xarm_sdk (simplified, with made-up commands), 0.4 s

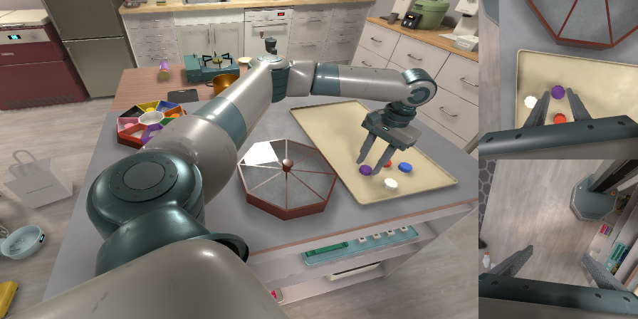R 437 -395 294, 0 0 -100, 0 100 0, 128. L 678 311 35, 0 0 -100, -2 100 0, 45. Base. Head 62 44. Camera 93 72 533, 33 63 -70, 88 -47 0
right.set_servo_cartesian([437.5, -395.0, 293.8, 179.9, -0.1, 180.0])
right.set_gripper_position(850)
left.set_servo_cartesian([678.4, 311.4, 34.9, 179.8, 0.1, -178.6])
left.set_gripper_position(298)
base.move(0.0, 0.0, 0.0)
head.move(62.1, 44.1)

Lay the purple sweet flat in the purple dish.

right.set_servo_cartesian([437.5, -394.9, 293.8, 180.0, -0.1, 180.0])
left.set_servo_cartesian([678.4, 311.5, 18.7, 179.8, 0.1, -178.6])
base.move(-0.1, 0.1, 0.0)
